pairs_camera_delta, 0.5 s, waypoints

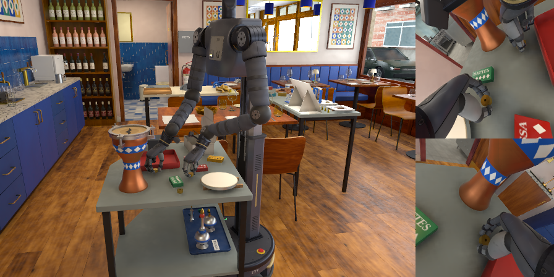R -267 161 1632, 0 95 30, -86 15 -48, 22, tips 15 29 125, 23 63 125, 6 67 126, -10 41 64, -21 39 59. L -84 175 1590, -1 96 30, 68 -21 70, 21, tips 14 -29 124, 23 -64 126, 6 -65 125, -10 -43 56, -22 -42 51. Base. Camera 666, 0 -95 -30

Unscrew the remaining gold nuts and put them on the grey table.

R: position x=-1 y=+11 z=+3 rotation rx=-0.4 ry=+0.4 rz=+0.5 grip=+5 thumb thumb_x=+0 thumb_y=-3 thumb_z=+0 index index_x=+0 index_y=+3 index_z=+0 middle middle_x=+0 middle_y=+3 middle_z=+0 ring ring_x=+0 ring_y=+0 ring_z=+0 little little_x=+0 little_y=+0 little_z=+0 | L: position x=-1 y=+10 z=+3 grip=+6 thumb thumb_x=+0 thumb_y=+4 thumb_z=+0 index index_x=+0 index_y=-3 index_z=+0 middle middle_x=+0 middle_y=-3 middle_z=+1 ring ring_x=+0 ring_y=+1 ring_z=-1 little little_x=+0 little_y=+0 little_z=+0 | base forward=+0 left=+0 turn_left=+0.0
